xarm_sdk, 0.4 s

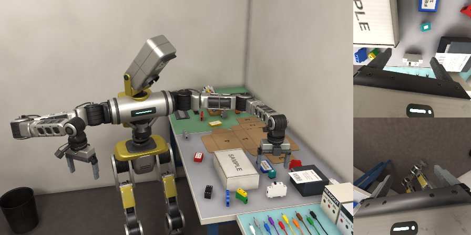R 311 -300 174, 0 0 -100, -67 -74 0, 110. L 478 466 123, -1 0 -100, 35 94 0, 102. Base. Camera 1392 -241 896, -86 27 -44, 32 95 -4
right.set_servo_cartesian([311.1, -300.5, 174.3, -179.9, 0.0, -42.4])
right.set_gripper_position(850)
left.set_servo_cartesian([477.7, 466.0, 122.9, -179.8, -0.5, 159.5])
left.set_gripper_position(788)
base.move(0.0, 0.0, 0.0)

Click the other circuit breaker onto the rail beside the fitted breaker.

right.set_servo_cartesian([311.1, -300.6, 174.8, -179.9, 0.0, -42.4])
left.set_servo_cartesian([533.5, 454.1, 119.4, -180.2, -0.3, 166.8])
